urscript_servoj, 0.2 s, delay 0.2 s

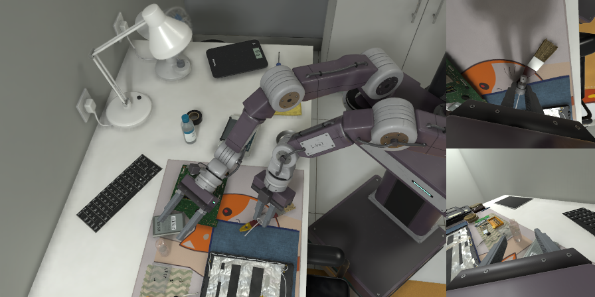R joints 17 71 78 143 41 19, 715 -280 64, 91 14 -38, 16 -99 0, 70. L joints -46 63 66 -27 41 74, 491 -155 27, 37 5 -93, -16 99 -1, 23. Torso joints 581. Camera 810 236 1109, -29 -50 -82, -80 59 -8
servoj([0.2883, 1.2353, 1.3694, 2.4941, 0.7153, 0.3343]) # right
rq_move(93) # right
servoj([-0.8028, 1.0926, 1.1599, -0.4752, 0.7096, 1.2986]) # left
rq_move(202) # left
set_torso([0.581])

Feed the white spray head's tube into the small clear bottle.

servoj([-0.8037, 1.0941, 1.1573, -0.4764, 0.7110, 1.3000]) # left
rq_move(216) # left
